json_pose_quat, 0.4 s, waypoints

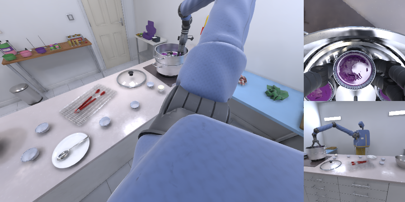R 313 -1105 221, -1 0 -100, -18 98 0, 65, tips 0 -46 177, 15 42 178, -15 41 178. Base. Head -62 48. Camera 89 -82 664, 31 -58 -75, -88 -47 0
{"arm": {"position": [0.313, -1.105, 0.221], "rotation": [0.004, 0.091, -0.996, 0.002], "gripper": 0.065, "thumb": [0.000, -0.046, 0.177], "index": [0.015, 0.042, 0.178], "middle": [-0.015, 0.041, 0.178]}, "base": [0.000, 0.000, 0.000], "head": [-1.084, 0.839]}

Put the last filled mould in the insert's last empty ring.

{"arm": {"position": [0.313, -1.105, 0.194], "rotation": [0.002, 0.085, -0.996, 0.001], "gripper": 0.050, "thumb": [0.000, -0.037, 0.176], "index": [0.015, 0.035, 0.177], "middle": [-0.015, 0.034, 0.177]}, "head": [-1.066, 0.839]}
